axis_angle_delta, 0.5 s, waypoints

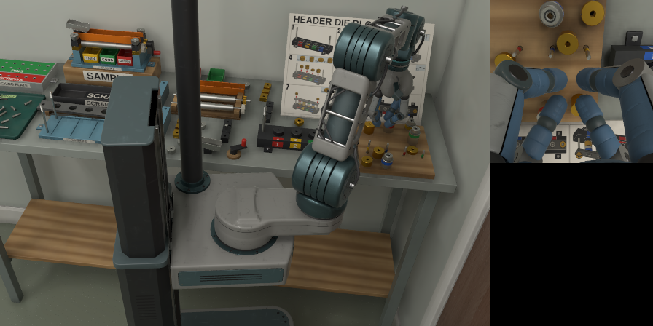R 447 301 127, -1 0 -100, -57 82 0, 19, tips 0 -19 158, 20 0 157, 0 19 158, -20 0 158. Base. Camera -25 -837 963, 7 75 -65, 100 -7 3

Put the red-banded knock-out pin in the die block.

position: 7.2 -2.7 -3.7; rotation: 0.30 -0.91 0.29 0.5; gripper: 1.7; thumb: 0.0 0.1 0.0; index: -0.2 0.0 0.0; middle: 0.0 -0.1 0.0; ring: 0.1 0.0 0.0
base: 0.0 0.0 0.0
